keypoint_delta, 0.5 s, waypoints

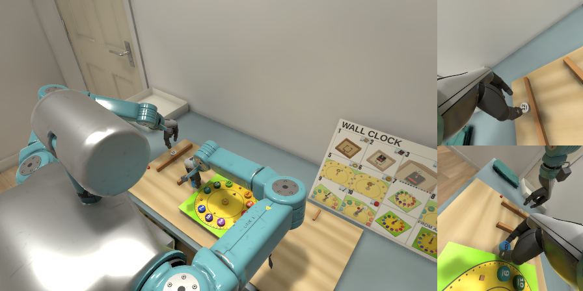R -116 734 713, 1 100 0, -49 0 87, 11, tips 15 27 124, 16 63 125, 6 44 66. L -223 722 934, 0 100 -1, -34 0 -94, 21, tips 15 -21 125, 15 -72 125, 6 -43 74. Base. Camera 801, -3 62 78, 100 4 0

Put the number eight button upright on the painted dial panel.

R515491468502500522493499476t501513496i502487496m500501497 L500500500499501497502501505t500500500i500500501m500500500 B500500500
